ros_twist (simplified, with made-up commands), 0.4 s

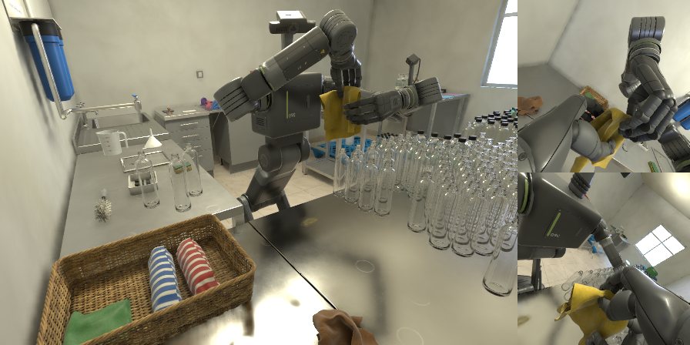R 371 -102 492, -4 22 -97, -53 82 21, 0, tips 17 48 121, 23 60 126, 4 56 125, -13 52 122, -28 54 109. L 406 -100 462, -88 -41 -24, -42 91 0, 45, tips 15 -20 124, 21 -78 125, 4 -82 125, -13 -78 122, -27 -80 109. Base. Camera 946 -805 604, -77 51 -38, 57 82 -4

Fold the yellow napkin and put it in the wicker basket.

right_twist: {linear: {x: 0.000, y: 0.000, z: 0.000}, angular: {x: 0.00, y: 0.00, z: 0.00}}
right_gripper: {position: 0.000}
right_thumb: {thumb_x: 0.000, thumb_y: 0.000, thumb_z: 0.000}
right_index: {index_x: 0.000, index_y: 0.000, index_z: 0.000}
right_middle: {middle_x: 0.000, middle_y: 0.000, middle_z: 0.000}
right_ring: {ring_x: 0.000, ring_y: 0.000, ring_z: 0.000}
right_little: {little_x: 0.000, little_y: 0.000, little_z: 0.000}
left_twist: {linear: {x: 0.000, y: 0.001, z: 0.000}, angular: {x: 0.00, y: 0.00, z: 0.00}}
left_gripper: {position: 0.038}
left_thumb: {thumb_x: 0.001, thumb_y: -0.016, thumb_z: 0.000}
left_index: {index_x: 0.000, index_y: 0.012, index_z: 0.000}
left_middle: {middle_x: 0.000, middle_y: 0.008, middle_z: 0.000}
left_ring: {ring_x: 0.000, ring_y: 0.011, ring_z: 0.000}
left_little: {little_x: 0.000, little_y: 0.011, little_z: 0.000}
cmd_vel: {linear: {x: 0.000, y: 0.000}, angular: {z: 0.000}}
